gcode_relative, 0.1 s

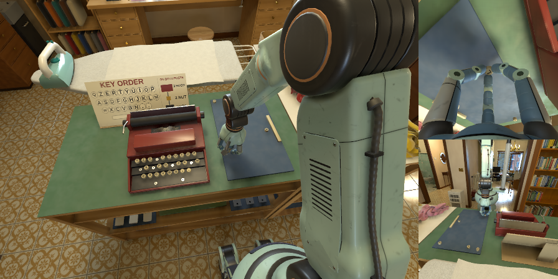R 416 63 868, 0 0 -100, 87 50 0, 13, tips 0 -14 147, 14 8 147, -12 7 147. Base. Head -8 56. Camera 43 200 1515, 55 -8 -83, -14 -99 0

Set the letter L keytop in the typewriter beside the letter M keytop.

G91 G1 X-1.7 Y6.3 Z12.6 A0.0 B-0.1 C6.2 S0.0
